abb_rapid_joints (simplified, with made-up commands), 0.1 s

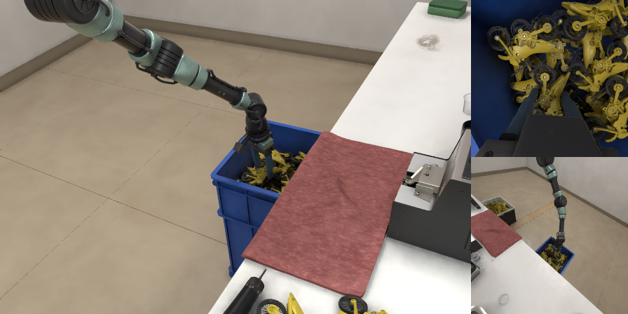R joints -52 45 103 37 -63 -45 -27, 446 185 415, 7 4 -100, 44 -90 0, 43. Torso joints 460. Camera 169 -836 1314, 15 77 -62, 96 -26 -9
MoveAbsJ [-52.3,45.0,102.7,37.3,-63.3,-44.8,-27.2], v10, fine, tool0;
g_MoveTo 43.5;
Set_torso [459.8];

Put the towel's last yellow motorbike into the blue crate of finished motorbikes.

MoveAbsJ [-52.3,45.0,102.7,37.4,-63.2,-44.8,-27.2], v10, fine, tool0;
g_MoveTo 38.0;
